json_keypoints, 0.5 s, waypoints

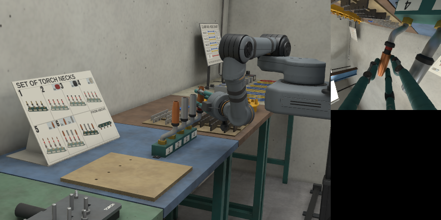R 461 -68 167, 75 -66 2, 35 37 -86, 38. Base. Camera -129 1563 475, 40 -89 -21, -91 -42 3
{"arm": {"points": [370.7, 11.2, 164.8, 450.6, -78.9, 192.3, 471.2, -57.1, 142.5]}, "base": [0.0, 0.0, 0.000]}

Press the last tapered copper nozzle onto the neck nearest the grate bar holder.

{"arm": {"points": [370.9, 12.4, 139.1, 457.4, -70.9, 149.8, 464.8, -62.7, 131.4]}, "base": [0.0, -0.1, 0.000]}
